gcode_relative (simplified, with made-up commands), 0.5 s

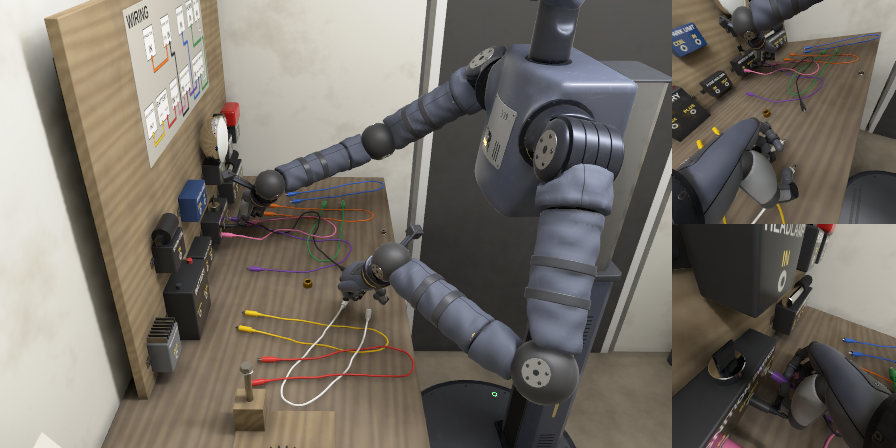R 686 -297 29, 42 0 -91, 6 -100 2, 0, tips 17 39 105, 18 61 107, 6 44 63, -10 43 56, -22 42 51. L 359 51 48, -23 -25 -94, -74 67 1, 15, tips 17 -25 107, 17 -68 108, 6 -43 74, -10 -40 66, -21 -39 59. Base. Camera 466 983 781, -3 -86 -51, -100 3 1

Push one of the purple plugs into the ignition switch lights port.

T1 G91 G1 X3.0 Y-0.9 Z7.4
